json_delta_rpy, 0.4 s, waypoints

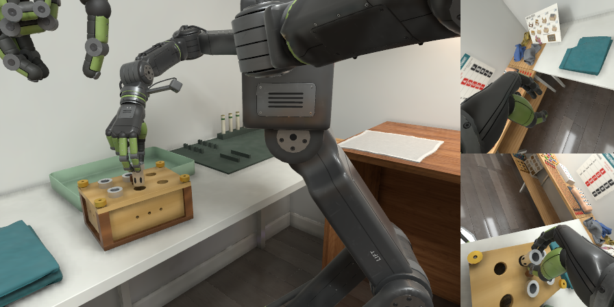R 362 91 929, 0 0 -100, -12 99 0, 27, tips 15 24 124, 24 66 125, 6 67 125, -10 43 56, -22 41 51. L 204 480 1177, 1 0 -100, -94 -34 -1, 34, tips 15 -22 125, 24 -71 125, 6 -71 125, -10 -40 66, -21 -39 59. Base. Camera -26 768 1192, 22 -92 -31, -97 -22 -3

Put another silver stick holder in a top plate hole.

{"right": {"position": {"x": 0.0, "y": 1.3, "z": -8.4}, "rotation": {"roll": 0.5, "pitch": 0.4, "yaw": 0.0}, "grip": 0.13, "thumb": {"thumb_x": 1.6, "thumb_y": 12.4, "thumb_z": -2.6}, "index": {"index_x": -0.9, "index_y": -6.4, "index_z": -1.2}, "middle": {"middle_x": -0.1, "middle_y": -5.5, "middle_z": -1.9}, "ring": {"ring_x": -0.1, "ring_y": 0.2, "ring_z": -0.3}, "little": {"little_x": 0.7, "little_y": -0.8, "little_z": 0.3}}, "left": {"position": {"x": -0.1, "y": -0.1, "z": 0.0}, "thumb": {"thumb_x": 0.6, "thumb_y": -0.5, "thumb_z": 0.3}, "index": {"index_x": 0.0, "index_y": -0.2, "index_z": 0.0}, "middle": {"middle_x": -0.1, "middle_y": -0.3, "middle_z": -0.4}, "ring": {"ring_x": -0.1, "ring_y": -0.2, "ring_z": -0.3}, "little": {"little_x": -0.3, "little_y": 0.0, "little_z": -0.4}}, "base": {"forward": -0.1, "left": 0.0, "turn_left": 0.0}}
